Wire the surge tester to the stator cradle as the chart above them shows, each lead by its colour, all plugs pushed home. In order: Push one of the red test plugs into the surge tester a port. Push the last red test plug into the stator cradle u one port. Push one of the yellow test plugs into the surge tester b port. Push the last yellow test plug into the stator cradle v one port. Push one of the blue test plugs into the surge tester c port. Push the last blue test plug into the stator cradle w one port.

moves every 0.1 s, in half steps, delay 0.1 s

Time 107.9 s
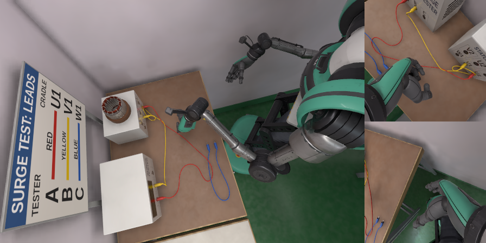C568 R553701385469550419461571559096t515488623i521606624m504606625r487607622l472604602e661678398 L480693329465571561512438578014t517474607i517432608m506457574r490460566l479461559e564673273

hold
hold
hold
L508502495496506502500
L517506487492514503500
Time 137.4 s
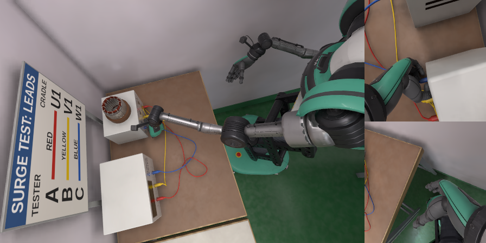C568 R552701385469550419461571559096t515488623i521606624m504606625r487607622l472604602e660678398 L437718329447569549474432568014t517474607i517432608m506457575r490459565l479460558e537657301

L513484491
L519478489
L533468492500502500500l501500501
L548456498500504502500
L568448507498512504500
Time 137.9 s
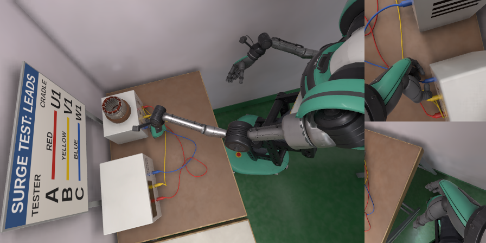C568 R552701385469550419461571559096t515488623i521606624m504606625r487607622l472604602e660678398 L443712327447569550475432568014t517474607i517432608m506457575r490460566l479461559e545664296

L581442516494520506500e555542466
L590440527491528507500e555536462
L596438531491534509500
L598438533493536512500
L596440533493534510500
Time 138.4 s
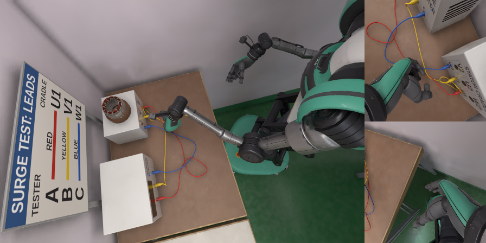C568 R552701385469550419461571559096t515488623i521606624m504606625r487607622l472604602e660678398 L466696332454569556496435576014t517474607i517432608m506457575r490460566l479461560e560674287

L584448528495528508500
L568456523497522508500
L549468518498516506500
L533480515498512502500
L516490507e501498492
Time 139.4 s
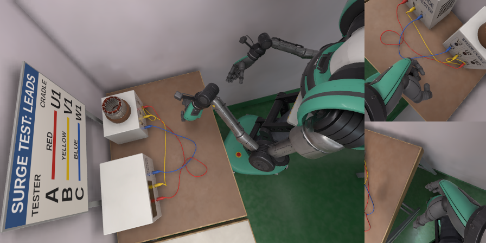C568 R552701385469550419461571559096t515488623i521606624m504606625r487607622l472604602e660678398 L486683340463568563518439577014t517474607i517432608m506457575r490460566l479461560e566676283

hold
hold
hold
hold
hold
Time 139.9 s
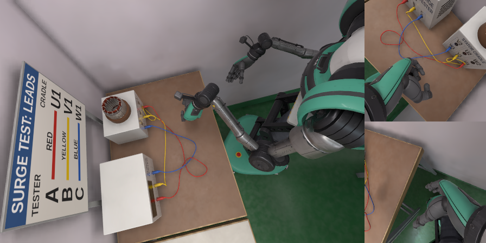C568 R552701385469550419461571559096t515488623i521606624m504606625r487607622l472604602e660678398 L486683340463568563518439577014t517474607i517432608m506457575r490460566l479461560e566676283

hold
hold
hold
hold
hold
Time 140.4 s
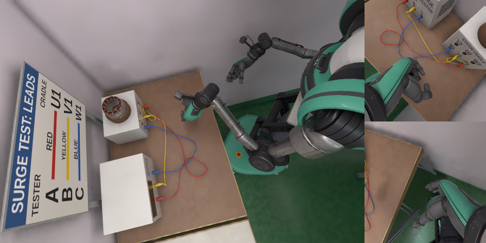C568 R552701385469550419461571559096t515488623i521606624m504606625r487607622l472604602e660678398 L486683340463568563518439577014t517474607i517432608m506457575r490460566l479461560e566676283

done
